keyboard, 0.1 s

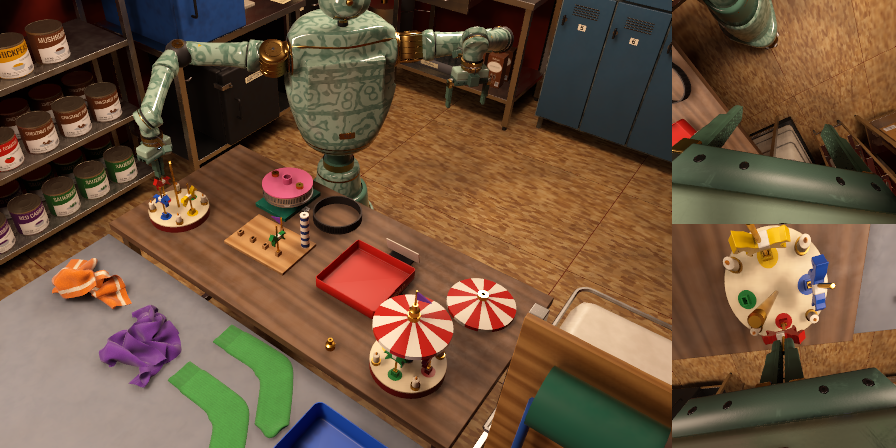R -582 1204 1657, -1 100 0, -53 -1 -85, 5. L 433 1010 1794, 0 100 0, 98 0 20, 110. Base. Camera 1352, 0 65 76, 100 -1 0

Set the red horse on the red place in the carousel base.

R> f3 x5
